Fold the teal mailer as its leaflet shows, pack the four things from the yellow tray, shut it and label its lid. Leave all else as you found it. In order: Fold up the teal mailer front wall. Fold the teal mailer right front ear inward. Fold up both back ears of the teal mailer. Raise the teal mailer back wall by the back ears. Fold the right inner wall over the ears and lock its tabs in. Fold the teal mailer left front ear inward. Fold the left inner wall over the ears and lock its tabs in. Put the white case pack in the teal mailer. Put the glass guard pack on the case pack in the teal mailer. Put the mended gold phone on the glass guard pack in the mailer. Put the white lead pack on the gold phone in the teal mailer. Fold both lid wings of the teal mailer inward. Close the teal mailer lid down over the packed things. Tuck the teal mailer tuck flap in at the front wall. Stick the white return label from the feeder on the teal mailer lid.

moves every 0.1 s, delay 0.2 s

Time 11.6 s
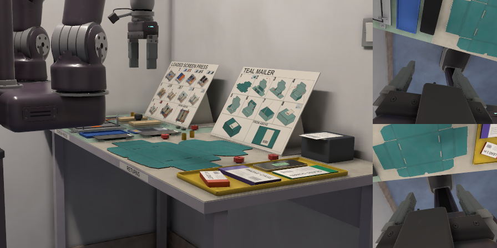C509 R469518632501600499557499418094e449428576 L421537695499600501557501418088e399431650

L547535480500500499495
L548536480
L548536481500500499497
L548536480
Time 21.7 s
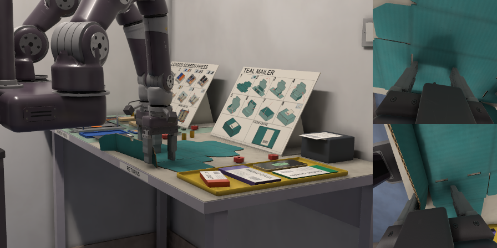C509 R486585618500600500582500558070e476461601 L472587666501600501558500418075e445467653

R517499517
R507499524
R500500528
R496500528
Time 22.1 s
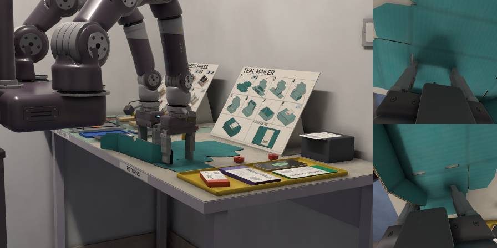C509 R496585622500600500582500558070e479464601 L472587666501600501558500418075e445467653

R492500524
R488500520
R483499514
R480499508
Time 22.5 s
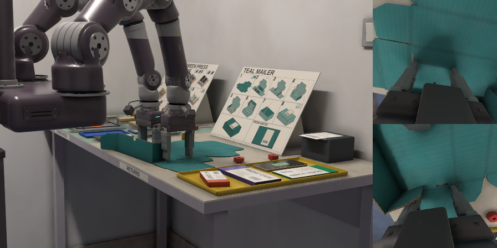C509 R494585633500600500582500558070e475467606 L472587666501600501558500418075e445467653

R479500503
R480500501
R481500501
R483500501
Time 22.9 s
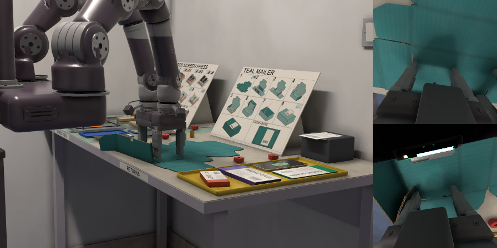C509 R486585636501600500582500558069e470466608 L472587666501600501558500418075e445467653

R490500501
hold
hold
R510500499
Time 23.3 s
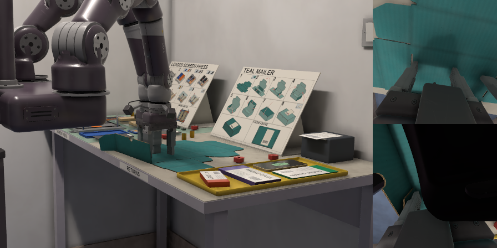C509 R481584637501600500581499558069e468465609 L472587666501600501557500418075e445466653

R522500498
R530500495
R529500491
R523499482
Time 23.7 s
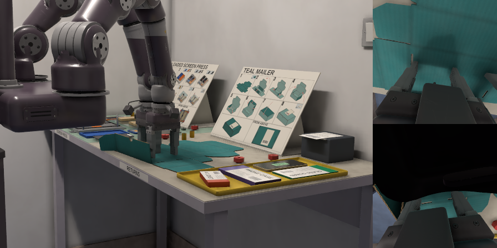C509 R487585636500600500582500558069e472466608 L472587666501600501557500418075e445467653

R516498476500503500500
R514490484500516500500
R514482497500531501500
R514477505500538501500
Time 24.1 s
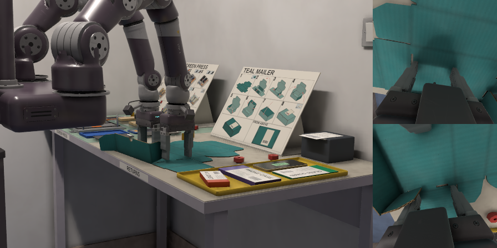C509 R496584628500600500584500554070e478464603 L472587666501600501557500418075e445467653

R514478506500540502500 L496507499499500501497
R515482506500540502500 L500494509499500500500
R515489507500540502500 L503482522498500499500
R515501509500540502500 L505481537498499498500
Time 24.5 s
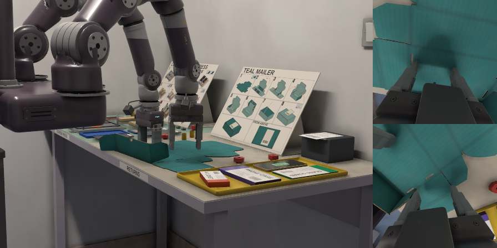C509 R502575630498600501600502503070e480460599 L472587666501600500557500418075e445466654

R515511511500540501500 L504491546498499499500
R517517511500540501500 L503500551498499499500
R517518511501539501500 L503502549499500499500
R513520508501530501500 L501507535500500499500
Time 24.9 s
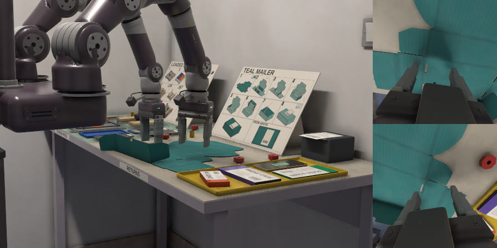C509 R509577634497600502585504448070e484466601 L473582683502600497558496419072e440467664

R507520505501520501500 L500512519500500499500
R503517501501510500500 L500513507
R501512500 L500510502
R500506499 L499505499
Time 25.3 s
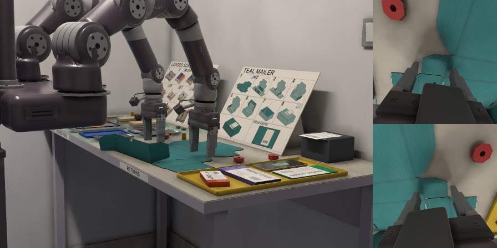C509 R514585638496600504558505419070e487474603 L474585696504600495558494419072e440473671

hold
hold
R499500499 L500501497
R499498499 L500500495
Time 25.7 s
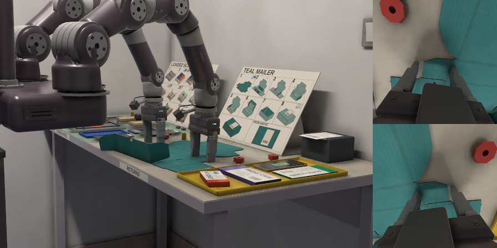C509 R514587638497600505558505418069e487475603 L474587696504600496558495419072e440474671

R497498501 L502499493500500500497
R496499504 L503500491
hold
R498499501 L500499497
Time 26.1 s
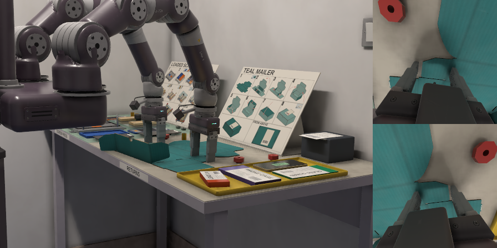C509 R513587638497600504558505419070e487475604 L474587695503600496558495419069e441474670

R499497500 L500497497
R499495500 L500495497
R498492501 L501492497
R498489502 L501490497
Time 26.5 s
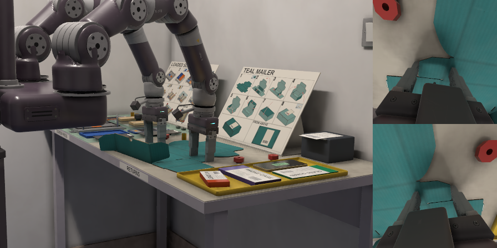C509 R513586639497600504558505419070e487474603 L475586694503600497558495419070e441473669

R497486503 L502487496
R496485505 L503485494
R494484506 L504483492
R493483508 L505484490
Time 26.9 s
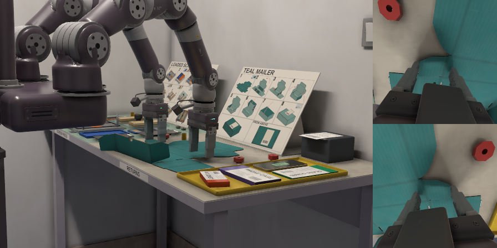C509 R512582639497600504558505419071e485471603 L475582694503600497558495419070e440469668

R492484511 L507484487
R491486513 L509486485
R490489514 L510490485
R489494514501500501486 L510495485499500499487
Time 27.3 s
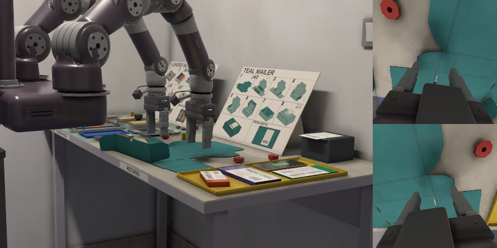C509 R510576643497600504558505419070e482467604 L478576690503600497558495419069e440465664

R489499512502500502500 L509498486497500498500
R492502510505500503480 L508500488495500497473
R493502508508500505500 L506501490493500495500
R494502507509500506488 L505502491491500493461
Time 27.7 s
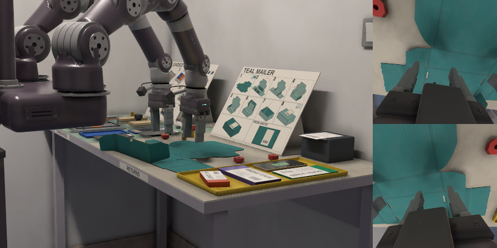C509 R506574649496600506558508419043e480468605 L482574684505600494558492419069e441464662

R494504507510500507500 L505504491490500493500
R495507507510500507496 L505507491490500493496
R495510507509500506500 L505510492491500493500
R495510507508500505500 L505511491492500494500
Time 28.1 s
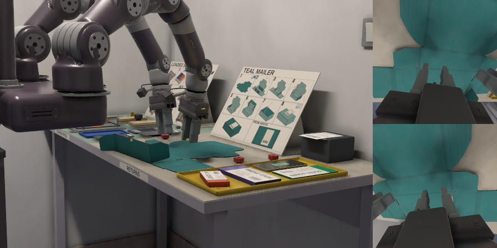C509 R503576652487597519556523421026e483470604 L484576680514597481556477421026e440467665

R493509508507500505500 L506510491494500495500
R493508508505500504500 L506508490496500497500
R495506506 L504505492498500498500
R496504502 L502504495
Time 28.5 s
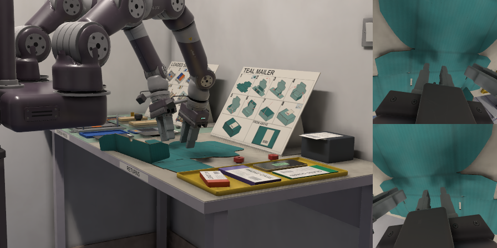C509 R501580656479593529554536424026e485474604 L487581677521593471554464424026e441472667

R498501500501500500500
R499499499500500500500 L499499499
R502494494496499499500 L496494504503500502500
R504490488492499498500 L492490509506500505500
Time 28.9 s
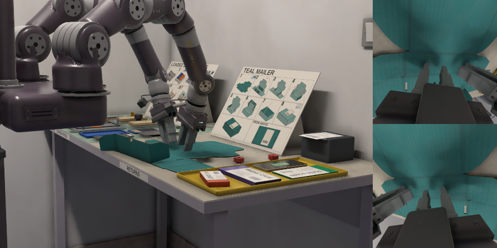C509 R500582657478593530554537424026e485475605 L488582675522593470554463424026e442473667

R506486485489499498500 L490486512509500507500
R507485483486498497500 L489485513511500508500
R511487482484498496500 L488487515512500508500
R514494482484499496494 L487491517512500509510
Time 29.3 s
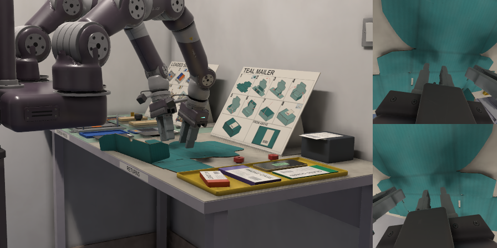C509 R502578653480596519556527421026e484472605 L485578680515596479556474421026e441468665

R514511484484500497500 L485497517511500511500
R512526486485500498490 L485503515509501513500
R509525490490500498500 L491503509505501509500
R505514493 L497501503502500504500
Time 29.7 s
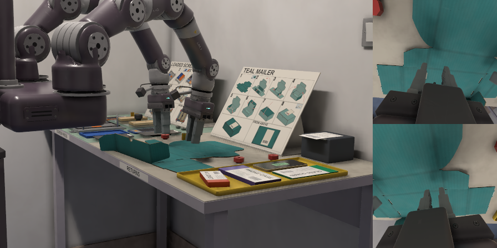C509 R507579646485599496558506418010e485479608 L479575687502600494558494419036e442466664

R501504496 L498499499
hold
hold
R500499499500500500490
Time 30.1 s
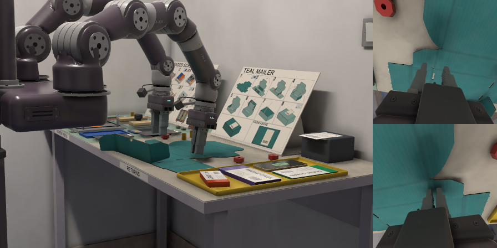C509 R509584644486599490558500418010e486482608 L478576688496600497558500419036e442467664

hold
hold
hold
hold
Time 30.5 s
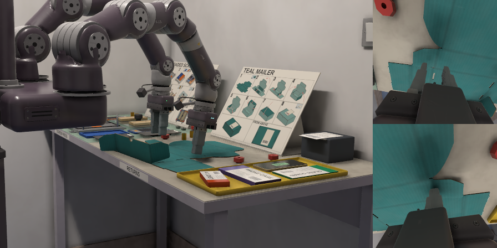C509 R509584644486599490558500418000e486482608 L478576688496600497558500419036e442467664

hold
hold
hold
L500498498
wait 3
R501493498502500499525 L494504508500500497522
